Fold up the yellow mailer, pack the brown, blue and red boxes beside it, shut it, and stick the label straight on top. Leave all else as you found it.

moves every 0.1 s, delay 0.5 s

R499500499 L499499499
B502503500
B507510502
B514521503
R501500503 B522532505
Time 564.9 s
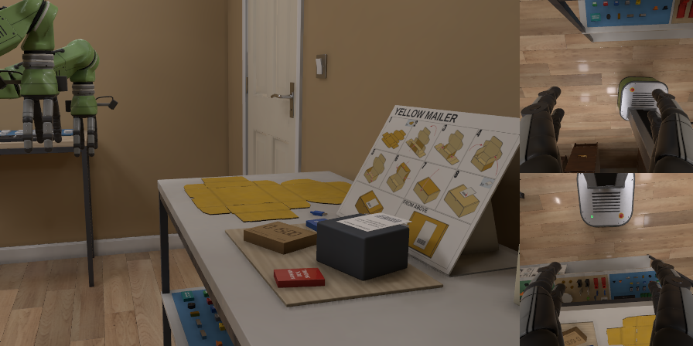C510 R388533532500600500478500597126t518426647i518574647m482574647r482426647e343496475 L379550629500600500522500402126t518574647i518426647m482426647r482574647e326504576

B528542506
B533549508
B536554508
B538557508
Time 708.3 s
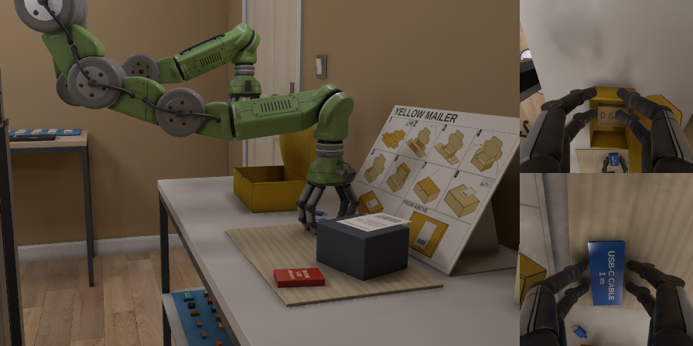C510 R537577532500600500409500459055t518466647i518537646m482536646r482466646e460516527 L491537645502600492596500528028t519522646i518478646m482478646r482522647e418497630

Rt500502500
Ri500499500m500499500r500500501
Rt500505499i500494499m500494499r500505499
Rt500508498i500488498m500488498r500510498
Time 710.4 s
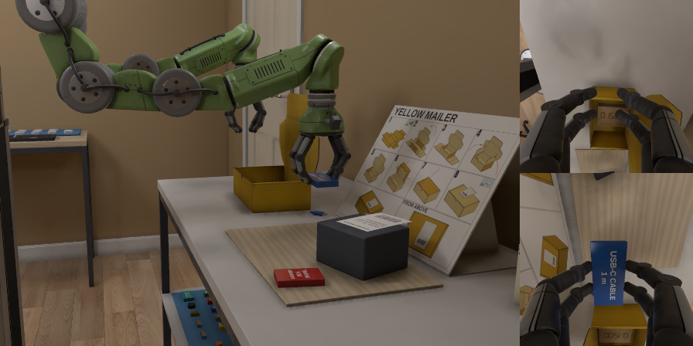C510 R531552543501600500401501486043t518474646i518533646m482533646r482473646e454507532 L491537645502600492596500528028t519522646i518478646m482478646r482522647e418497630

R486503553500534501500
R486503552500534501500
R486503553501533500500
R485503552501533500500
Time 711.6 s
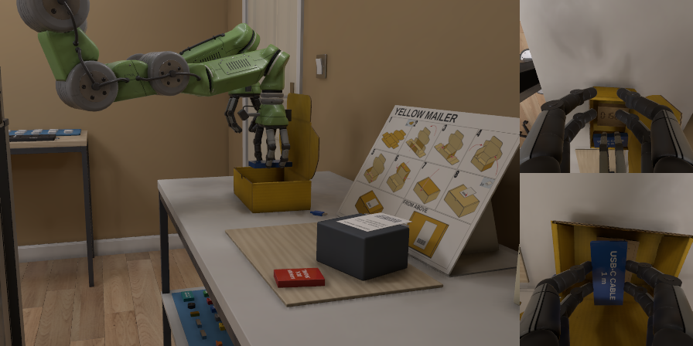C510 R508555605500600499473501596043t518474646i518533646m482533646r482473646e446496559 L491537645502600492596500528028t519522646i518478646m482478646r482522647e418497630

R499499499
R499499498
hold
hold
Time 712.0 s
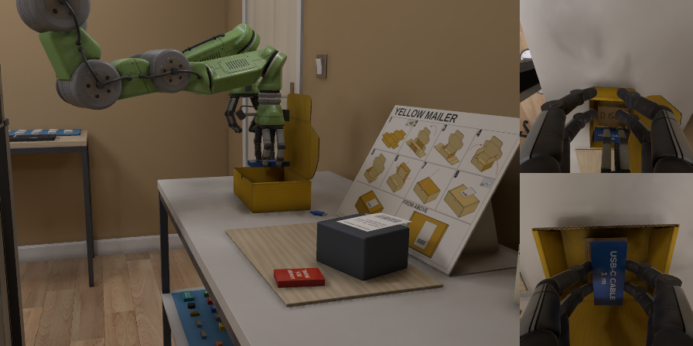C510 R507555606500600500476500597043t518474646i518533646m482533646r482473646e446496558 L491537645502600492596500528028t519522646i518478646m482478646r482522647e418497630

hold
R502512500
R505525501
R504532500
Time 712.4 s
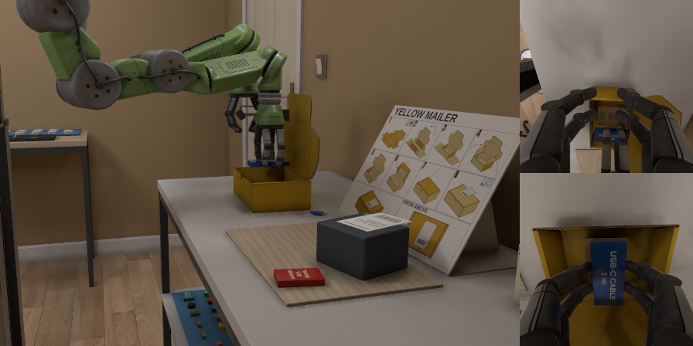C510 R507555606500600500476500597043t518474646i518533646m482533646r482473646e446496558 L491537645502600492596500528028t519522646i518478646m482478646r482522647e418497630

R502529500
R500525499
R500518499
R499513499
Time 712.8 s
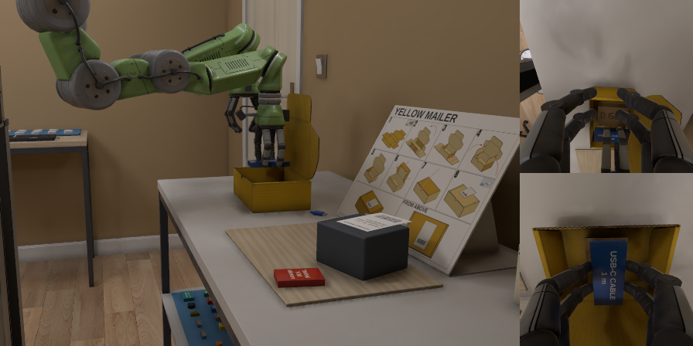C510 R508558606499600500476500597043t518474646i518533646m482532646r482473646e447498559 L491537645502600492596500528028t519522646i518478646m482478646r482522647e418497630

R499509500
R499505499
hold
hold
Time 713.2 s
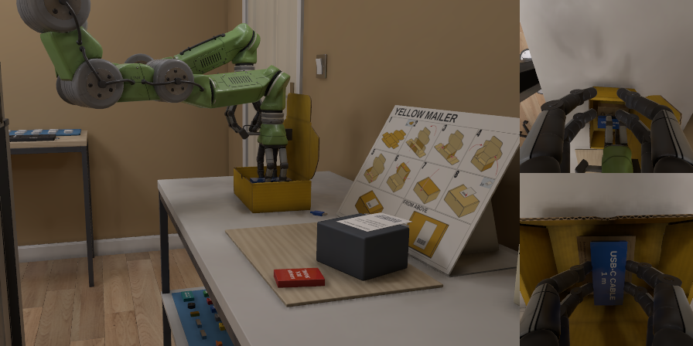C510 R509569606499600500476500597043t518474646i518533646m482532646r482473646e448503559 L491537645502600492596500528028t519522646i518478646m482478646r482522647e418497630

Rt500504499i500494499m500494499r500505499
Rt500499500i500499500m500499500r500500501
Ri500501500m500501500r500499500
Rt500499500i500502500m500502500r500498500
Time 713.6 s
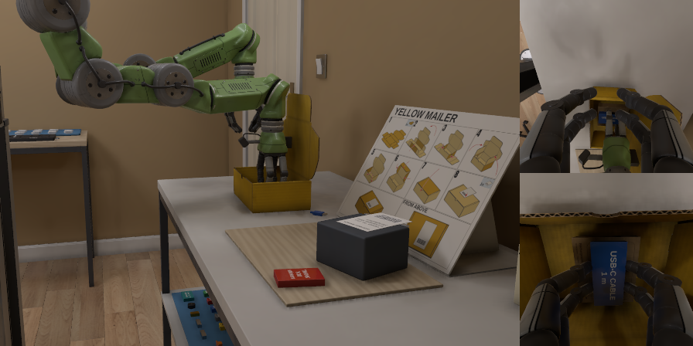C510 R509572606500600500476500597043t518474646i518533646m482533646r482474646e448504559 L491537645502600492596500528028t519522646i518478646m482478646r482522647e418497630

Rt500498500i500502500m500502500r500497500
Rt500497500i500503500m500503500r500497500
Rt500491500i500507500m500508500r500490500
Rm500509500r500488500
Rm500508500r500488500
Rt500497500m500506500r500491500
R499497500
R499492500
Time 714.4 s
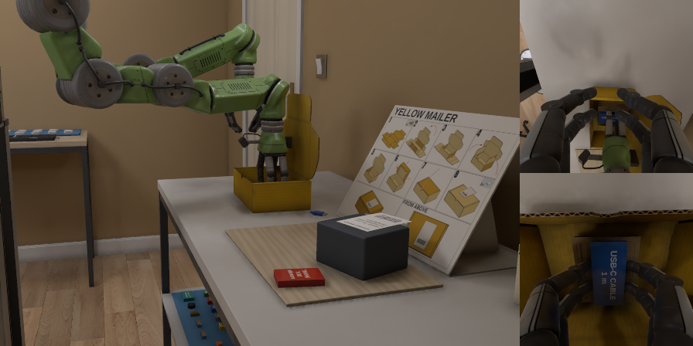C510 R509572606500600500476500597050t518470646i518537646m482535646r482471646e448504559 L491537645502600492596500528028t519522646i518478646m482478646r482522647e418497630

R499484500m500499500r500501500
R499477499i500498500m500495500r500504500
R499471499i500497500m500493500
R499466499i500495500m500494500r500504500
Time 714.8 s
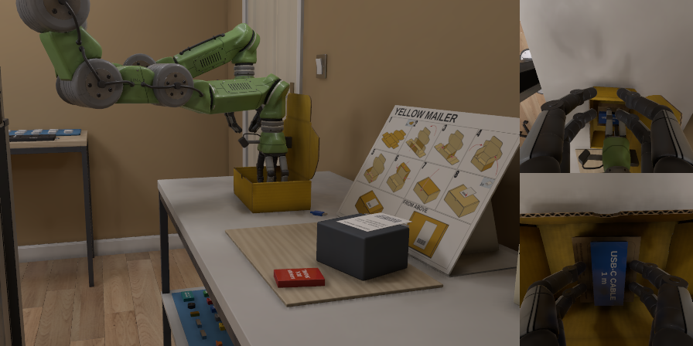C510 R509573606500600500476500597063t518463646i518542646m482544646r482459646e448504559 L491537645502600492596500528028t519522646i518478646m482478646r482522647e418497630

R499470499e502488502
R499483499
hold
hold
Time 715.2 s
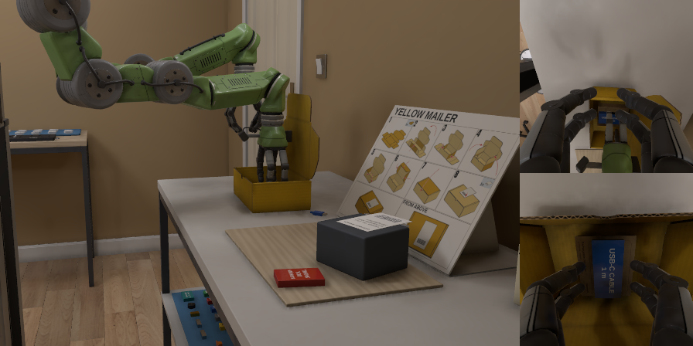C510 R509566606500600500476500597063t518463646i518542646m482543646r482460646e447500559 L491537645502600492596500528028t519522646i518478646m482478646r482522647e418497630

hold
R500499476500501500500t500497500i500503500m500502500r500497500
R502499453
R502499440500502500500
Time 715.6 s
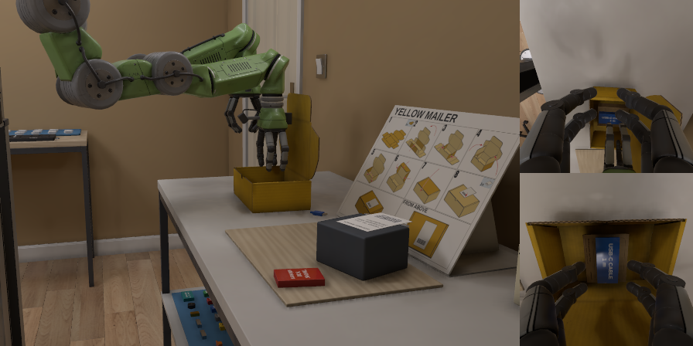C510 R509556606500600500476500597059t518462646i518538646m482538646r482462646e447497559 L491537645502600492596500528028t519522646i518478646m482478646r482522647e418497630

R502498440
R502499440
R503499441499501500500
R503499441499502500500
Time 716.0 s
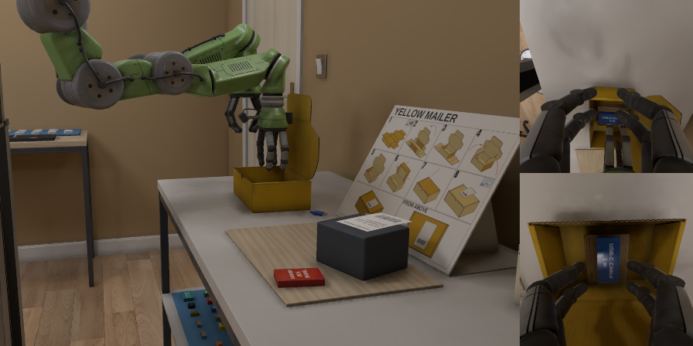C510 R509556601500600500477500597061t518461646i518538646m482539646r482461646e446499554 L491537645502600492596500528028t519522646i518478646m482478646r482522647e418497630

R503498441499502500500
R502499441
R502499442499502500500
R502499441
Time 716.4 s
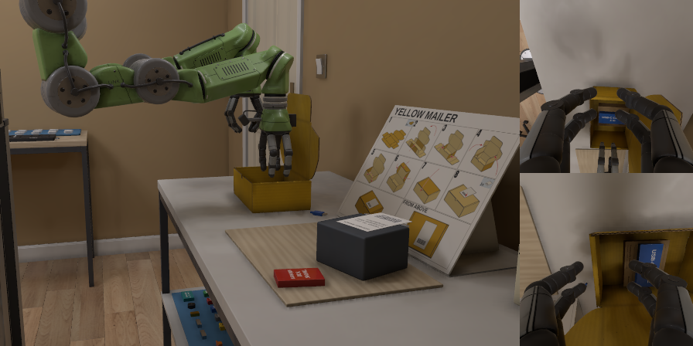C510 R511556577500600501478499597064t518460646i518540646m482540646r482460646e441503541 L491537645502600492596500528028t519522646i518478646m482478646r482522647e418497630

R502499442499502501500
R502498442
R502498443499502500500
R502498443
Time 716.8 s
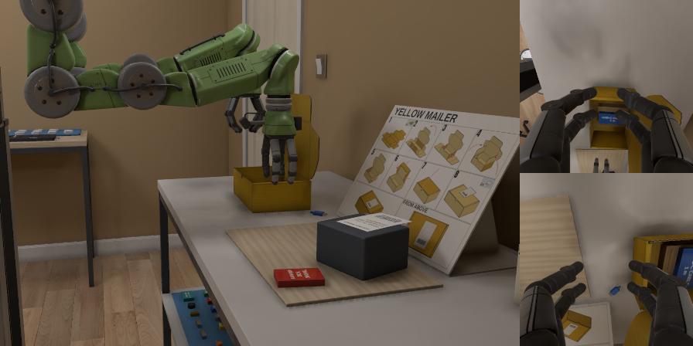C510 R512556553500600501480499598064t518460646i518540646m482540646r482460646e437504532 L491537645502600492596500528028t519522646i518478646m482478646r482522647e418497630

R502499442499502500500
R502498442
R502498442499502500500
R502498443
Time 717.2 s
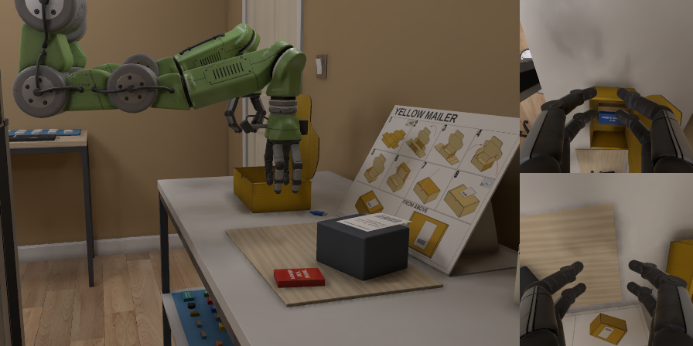C510 R513555529500600500482499598064t518460646i518540646m482540646r482460646e437505524 L491537645502600492596500528028t519522646i518478646m482478646r482522647e418497630

R502499444499502499500
R502502446
R502506448
R502512452500501500500
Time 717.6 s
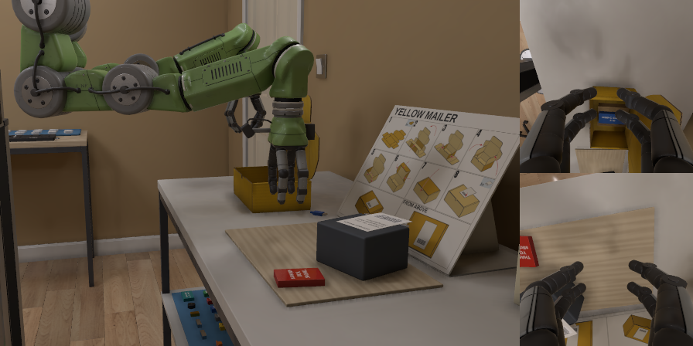C510 R514555506499600500485499599065t518460646i518540646m482540646r482460646e440505516 L491537645502600492596500528028t519522646i518478646m482478646r482522647e418497630

R502516456499502500500
R501519457
R501517460499501499500
R500511475
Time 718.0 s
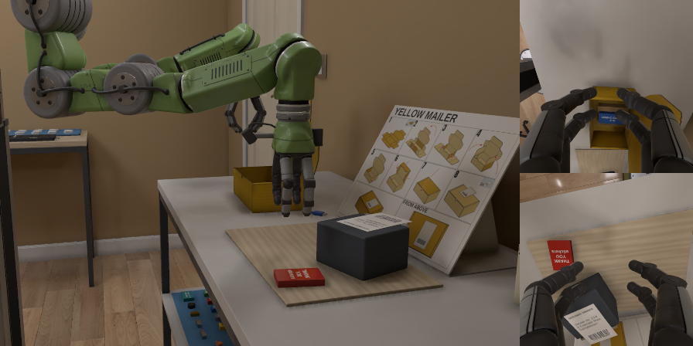C510 R515556483500600500487500599065t518460646i518540646m482540646r482460646e444505506 L491537645502600492596500528028t519522646i518478646m482478646r482522647e418497630

R500503491
hold
hold
hold
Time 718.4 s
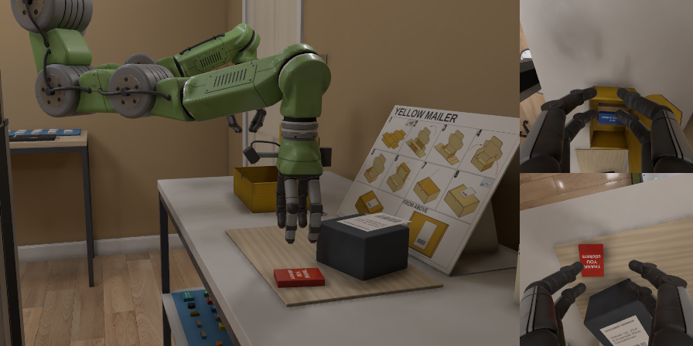C510 R516563464499600501489499599065t518460646i518540646m482540646r482460646e448506497 L491537645502600492596500528028t519522646i518478646m482478646r482522647e418497630

Re500507501
hold
hold
R500512502
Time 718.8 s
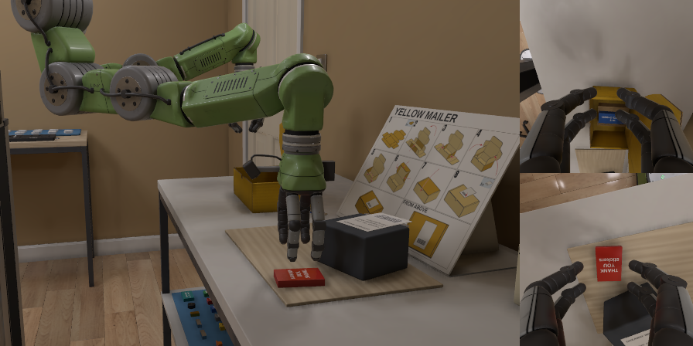C510 R516564459499600500489499599065t518460646i518540646m482540646r482460646e449506496 L491537645502600492596500528028t519522646i518478646m482478646r482522647e418497630

R500524503
R499528503
R499522501
R499516501
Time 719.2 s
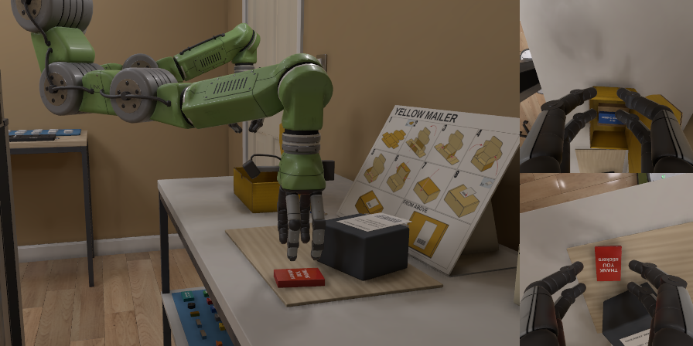C510 R517564459500600500489500599065t518460646i518540646m482540646r482460646e449507496 L491537645502600492596500528028t519522646i518478646m482478646r482522647e418497630

R499511501
hold
hold
R499500500
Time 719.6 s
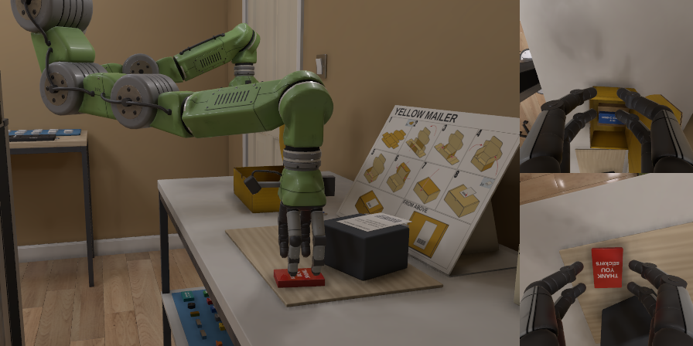C510 R517573460499600500489500599065t518460646i518540646m482540646r482460646e449511496 L491537645502600492596500528028t519522646i518478646m482478646r482522647e418497630

Rm500501500
Rt500503500i500497500m500497500r500503500
Rt500505500i500495500m500495500r500505500
hold
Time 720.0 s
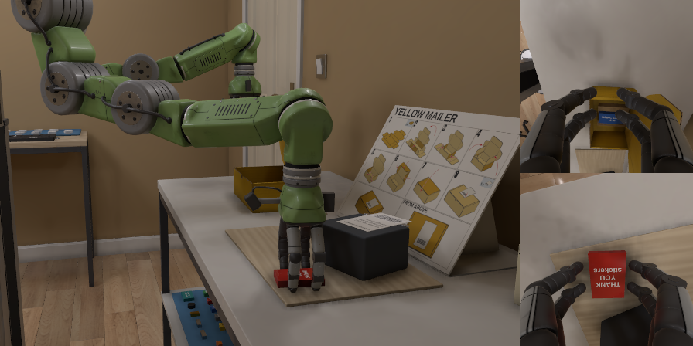C510 R517577460500600500489500599065t518460646i518540646m482540646r482459646e449512497 L491537645502600492596500528028t519522646i518478646m482478646r482522647e418497630

Rt500505500i500495500m500495500
Rt500505500i500495500m500495500r500505500
Rt500505500
Rt500505500i500495500m500495500r500505500
Rt500505500i500495500m500495500r500504500
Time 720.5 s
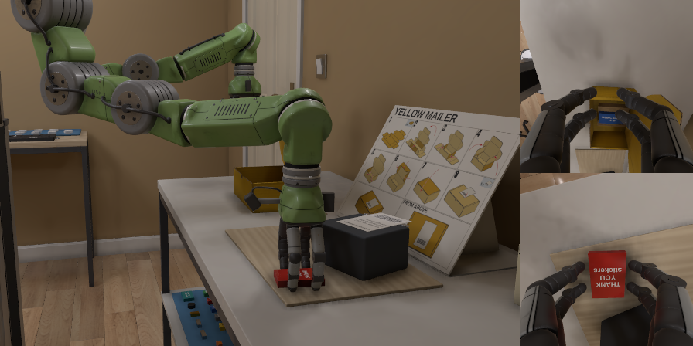C510 R517577460500600500489500599059t518464646i518538646m482538646r482462646e449512496 L491537645502600492596500528028t519522646i518478646m482478646r482522647e418497630

Rt501500500r500504500
Rt500499500i500500501m500501500r500504500
Rr500504501
Rt500504500i500496500m500496500r500503500
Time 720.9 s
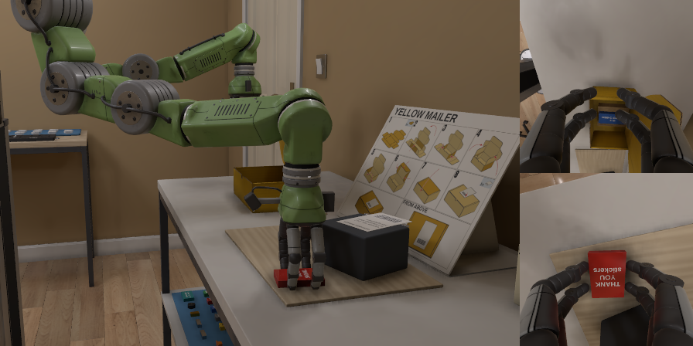C510 R517577460500600500489500599051t518469647i518536646m482535646r482466646e449512496 L491537645502600492596500528028t519522646i518478646m482478646r482522647e418497630

Rt500508498i500490498m500490498r500508498
R498500501t500510498i500486497m500486498r500511497
Rt500508498
hold
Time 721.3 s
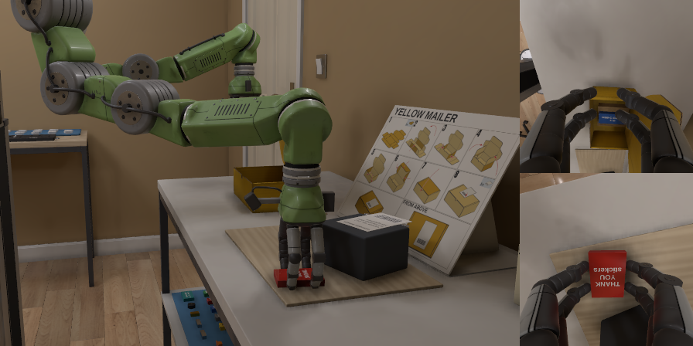C510 R517577460500600500489500599051t519469647i518536647m482535647r482469646e449512496 L491537645502600492596500528028t519522646i518478646m482478646r482522647e418497630

hold
R499490500
R499478500e501495500
R499462501e501489500
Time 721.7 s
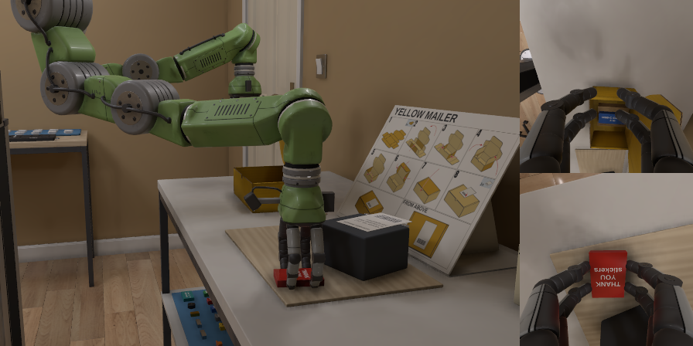C510 R517577460500600500489500599047t519471646i518534646m482534646r482470646e449512496 L491537645502600492596500528028t519522646i518478646m482478646r482522647e418497630

R498452502
R499448504
R498453509
R498470526500499500500
R496488543
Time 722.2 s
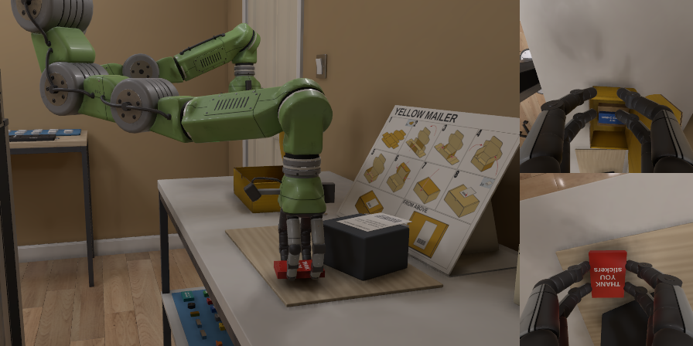C510 R517570460500600500489500599047t519471646i518534646m482533646r482470646e449510497 L491537645502600492596500528028t519522646i518478646m482478646r482522647e418497630

R495499555501498501500
R495500556
R495501556
R495501555501499500500
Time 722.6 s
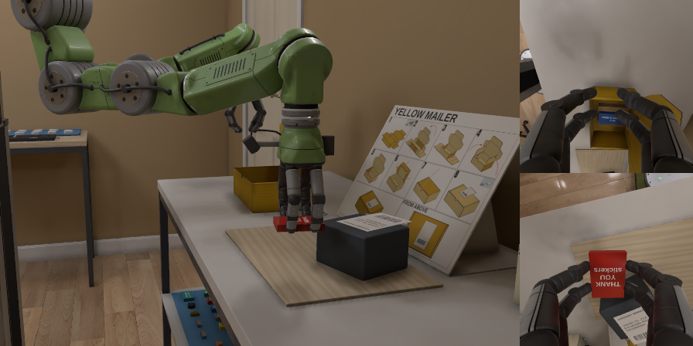C510 R517552464501600499489501599047t519471646i518534646m482533646r482470646e448503499 L491537645502600492596500528028t519522646i518478646m482478646r482522647e418496630

R495500556501498500500
R495500556501498501500
R495501556500498501500
R495501555
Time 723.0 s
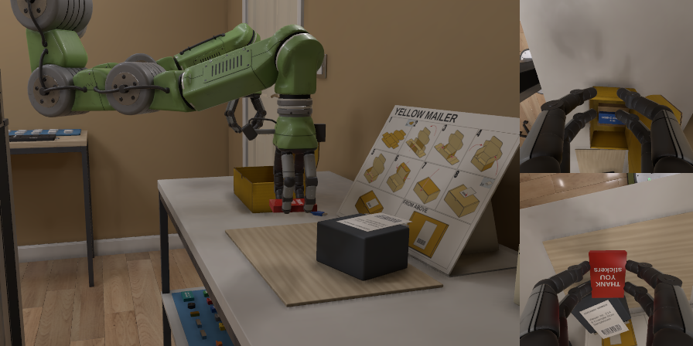C510 R515552486500600499487501599047t519471646i518534646m482533646r482470646e442505509 L491537645502600492596500528028t519522646i518478646m482478646r482522647e418496630

R495501555501498500500
R495500554
R495500554501498500500e500500517
R495501554e502500518
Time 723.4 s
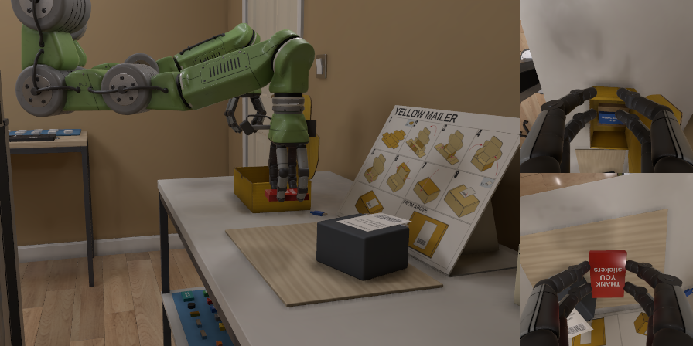C510 R514553508500600499485501599047t519471646i518534646m482533646r482470646e438505518 L491537645502600492596500528028t519522646i518478646m482478646r482522647e418496630

R496501555e503500518
R496500554501499500500
R495500554501498500500
R494500553
